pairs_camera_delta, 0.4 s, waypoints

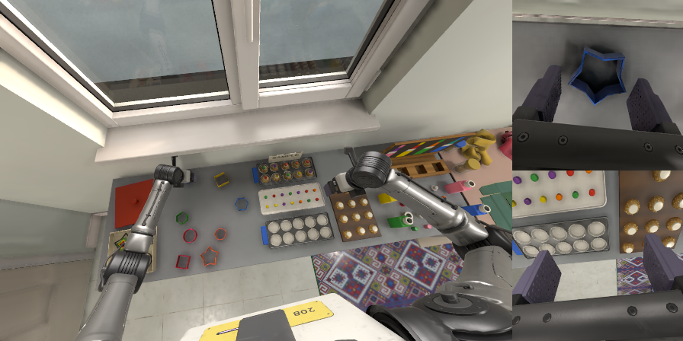R 301 61 623, 0 36 93, 98 -19 7, 94. L -339 37 851, -1 13 99, 100 0 1, 75. Head -12 69. Camera 839, 0 -36 -93

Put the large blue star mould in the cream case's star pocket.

R: position x=+0 y=+0 z=+0 rotation rx=+0.0 ry=+0.0 rz=+0.1 | L: position x=+0 y=+3 z=+8 grip=-4 | head pan=-0.1 tilt=+0.0
